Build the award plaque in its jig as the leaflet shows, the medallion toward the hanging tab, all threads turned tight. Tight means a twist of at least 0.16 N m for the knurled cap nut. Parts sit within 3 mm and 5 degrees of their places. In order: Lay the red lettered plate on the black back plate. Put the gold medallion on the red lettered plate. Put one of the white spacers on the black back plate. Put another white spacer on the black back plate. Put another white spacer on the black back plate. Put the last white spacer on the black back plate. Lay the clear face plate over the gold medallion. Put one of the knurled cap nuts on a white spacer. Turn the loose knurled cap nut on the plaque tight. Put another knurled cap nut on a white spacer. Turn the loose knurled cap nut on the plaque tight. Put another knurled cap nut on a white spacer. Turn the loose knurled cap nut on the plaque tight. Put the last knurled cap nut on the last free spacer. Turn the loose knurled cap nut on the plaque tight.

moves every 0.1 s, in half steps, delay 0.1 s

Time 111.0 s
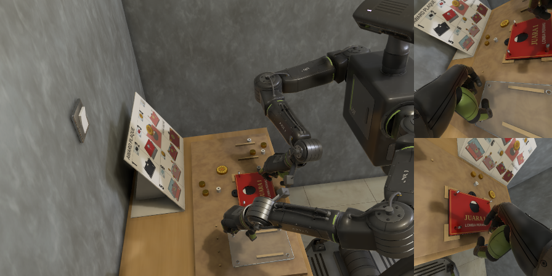C537 R533729486509598518415498552016t517525606i517569608m506544575r490540566l479540559e534666537 L501730437501600506566503425017t517476607i517431607m506456574r490460566l478461559e576661378

hold
hold
R481500521497492501500t500497500i500502500 L504472499498492499500
R458500539497484503500t498489502i498510501 L513452494497480501500
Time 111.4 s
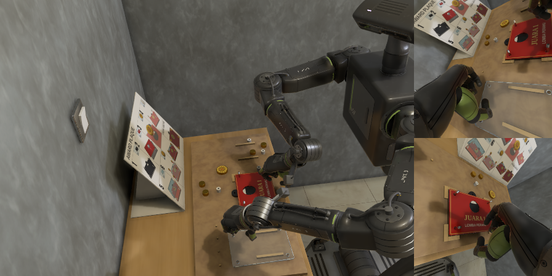C537 R531730488508598518414498550017t517525606i517570608m506544575r490540566l479540559e533666539 L501728437502600505568503426017t517476607i517431607m506456574r490460566l478461559e577660378

R442500557495476503500e487456573 L534458473497470501500
R435502565492470504500e492446590 L555480455496464501500
R429502570491466503500e498464604 L564492445494460498500e578496468
R427502569491464501500 L561496448494460498500
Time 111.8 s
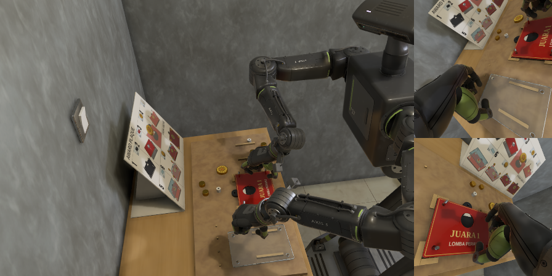C537 R517731501503599514405499531032t515514608i516579609m506544575r490540566l479540559e531657559 L511723428500600502584501446017t517476607i517431607m506456574r490460566l478461559e591657371

R425502570491466501500 L547496459496466499500
R424506572491466501500 L535500469498476499500
R425504570491466503500 L519498485498488499500
R427508569491466501500 L508498496
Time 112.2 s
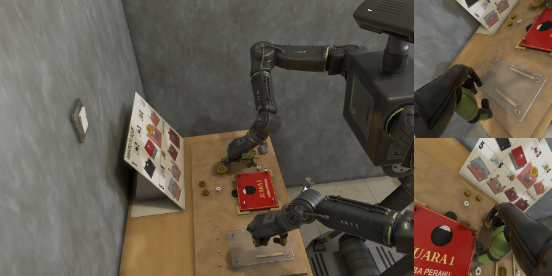C537 R500732516500600508400500505032t515514608i516579609m506544575r490540566l479540559e536656582 L518722421500600500593500463017t517476607i517431607m506456574r490460566l478461559e602658368

R436524561490466499500
R448542550490466499500
R463548536491472501500
R477540524494482500500
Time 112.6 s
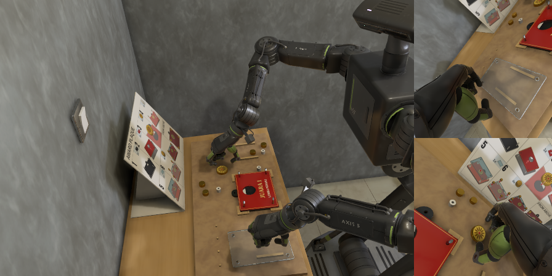C537 R489740526500600501402500481032t515514608i516579609m506544575r490540566l479540559e542660595 L518723421500600500593500463017t517476607i517431607m506456574r490460566l478461559e602658368

R490522511497490501500
R499506504
hold
hold
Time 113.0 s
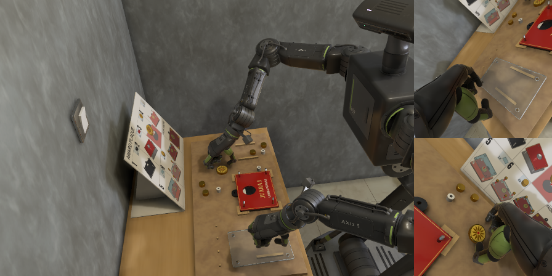C537 R487743527500600500403500476032t515514608i516579609m506544575r490540566l479540559e543662596 L518723421500600500593500463017t517476607i517431607m506456574r490460566l478461559e602658368

hold
hold
R499500502
R499502502
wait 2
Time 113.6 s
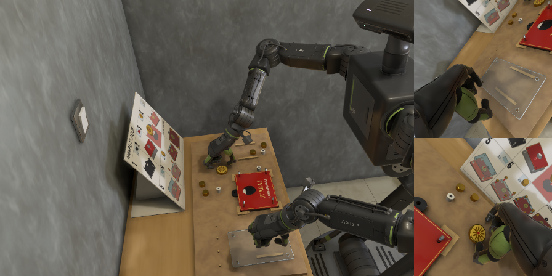C537 R487743527500600500403500476032t515514608i516579609m506544575r490540566l479540559e542662596 L518723421500600500593500463017t517476607i517431607m506456574r490460566l478461559e602658368

hold
R504500501
R506504502
R508506502
R506508502
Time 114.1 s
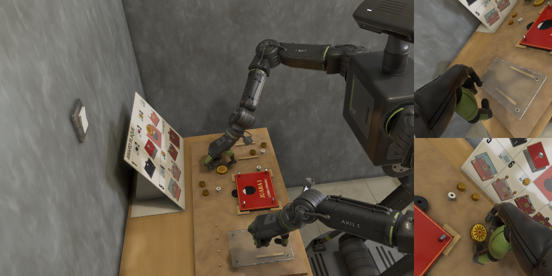C537 R488745527500600500403500476032t515514608i516579609m506544575r490540566l479540559e543663596 L518723421500600500593500463017t517476607i517431607m506456574r490460566l478461559e602658368

R504508501
R502506501e497500495
R501504503e497496495
R501502503
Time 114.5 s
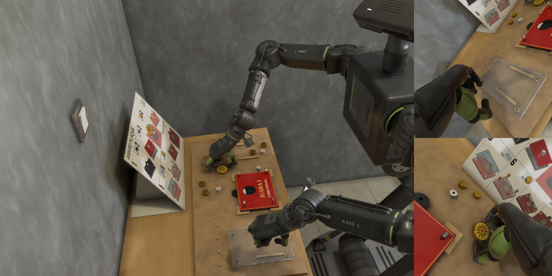C537 R488746527499600500403499476032t515514608i516579609m506544575r490540566l479540559e542663595 L518722421500600500593500463017t517476607i517431607m506456574r490460566l478461559e601657368

R502504501
R502504501
hold
R501502503
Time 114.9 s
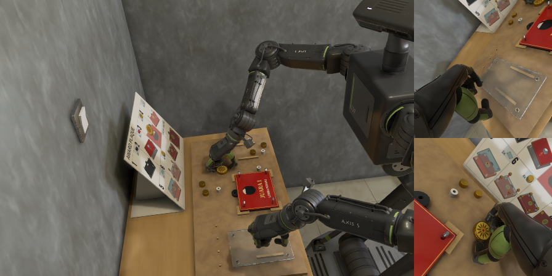C537 R488747527500600500403500476032t515514608i516579609m506544575r490540566l479540559e542664595 L518723421500600500593500463017t517476607i517431607m506456574r490460566l478461559e601657368

R501502503
R501504503
R501498503
hold
hold
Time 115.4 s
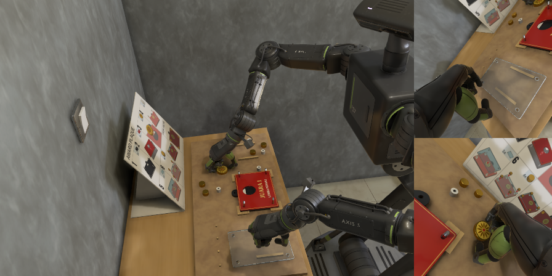C537 R488748527500600500403500476032t515514608i516579609m506544575r490540566l479540559e542664595 L519723421500600500593500463017t517476607i517431607m506456574r490460566l478461559e601657368

hold
R502498501
hold
Rt501505498i501495499
R502496501499500497500
hold
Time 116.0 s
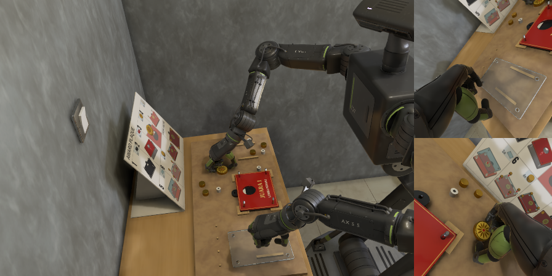C537 R488748527500600500403500476027t516517607i516576608m506544575r490540566l479540559e542664595 L518723421500600500593500463017t517476607i517431607m506456574r490460566l478461559e601657368

Rt501505499i501495499
hold
Rt500499500i500499499
Rt500501500i500497499m500500498r500500499
Rt500504499i501496498m500500497r500500497l500500497
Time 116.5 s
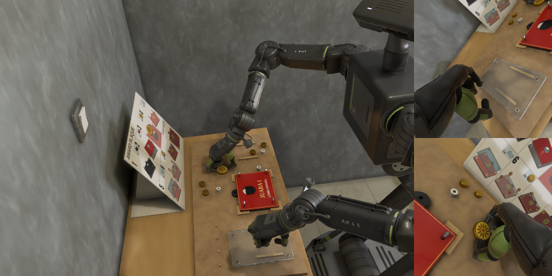C537 R488747527501600500403501477025t517519606i517573608m506544575r490540566l479540559e542664595 L518723421500600500593500463017t517476607i517431607m506456574r490460566l478461559e601657368

Rm500500497
Rt500505499i501496499m500500497r500500497
R502496501m500500497r500500497l501501498
R502490501m500500497l501501498
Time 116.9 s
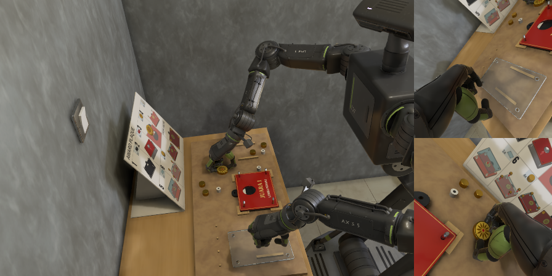C537 R488747527501600500403501477023t516520606i517573607m506544571r490540562l479540556e542664595 L518723421500600500593500463017t517476607i517431607m506456574r490460566l478461559e601657368

R502476501m500500497r500500497l501501498
R501454503i500495499m500500497r500500497l500500498
R508438494
R521434475m500500497r500501497l500500498
